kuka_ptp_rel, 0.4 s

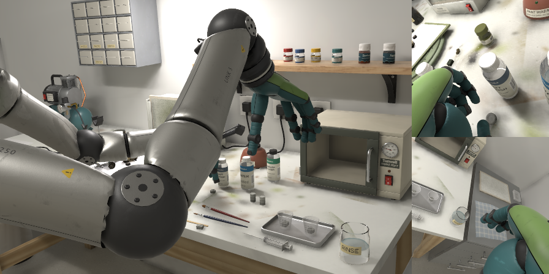R joints 71 16 -52 89 48 -88 29, 620 0 321, 0 0 -100, 90 45 0, 96, tips 15 -12 123, 21 106 124, 4 106 125, -13 107 122, -28 104 102. L joints 36 34 -17 61 -2 -90 98, 588 557 41, 13 3 -99, 16 -99 -1, 14, tips 17 -27 106, 17 -68 108, 6 -43 75, -10 -40 66, -22 -39 59. Camera 385 -725 548, 14 95 -27, 98 -16 -6

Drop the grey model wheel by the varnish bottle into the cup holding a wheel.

L: PTP_REL {A1 -0.34, A2 -1.80, A3 -0.46, A4 -5.61, A5 -1.30, A6 5.30, A7 1.72}
L: GRIP(13.6)
